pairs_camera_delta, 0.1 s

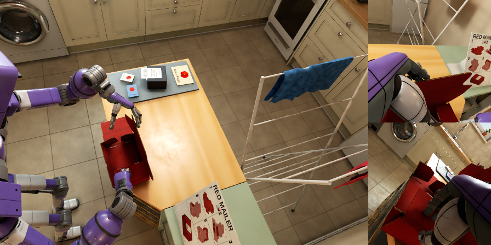R -256 262 1085, 2 28 96, -32 -91 27, 27, tips 15 26 124, 21 69 126, 4 68 125, -12 68 122. L -239 12 1011, -1 98 22, -93 7 -36, 92, tips 15 7 125, 21 -100 125, 4 -100 125, -13 -101 122. Base. Camera 1986, 11 -50 -86

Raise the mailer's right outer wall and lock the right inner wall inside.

R: position x=+1 y=+1 z=-2 rotation rx=-0.1 ry=+0.0 rz=+0.0 grip=-1 thumb thumb_x=+0 thumb_y=+0 thumb_z=+0 index index_x=+0 index_y=-2 index_z=+0 middle middle_x=+0 middle_y=+0 middle_z=+0 ring ring_x=+0 ring_y=+0 ring_z=+0 | L: position x=+0 y=+0 z=+0 grip=+1 thumb thumb_x=+0 thumb_y=-1 thumb_z=+0 index index_x=+0 index_y=+0 index_z=+0 middle middle_x=+0 middle_y=+0 middle_z=+0 ring ring_x=+0 ring_y=+0 ring_z=+0
